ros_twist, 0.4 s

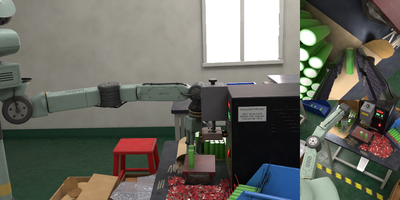R 782 -393 26, -3 9 -100, -99 16 5, 27. Camera -159 -1353 529, 59 78 -21, 79 -61 -6

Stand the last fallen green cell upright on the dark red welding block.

twist: {linear: {x: -0.001, y: -0.001, z: 0.000}, angular: {x: -0.01, y: -0.01, z: 0.00}}
gripper: {position: 0.000}
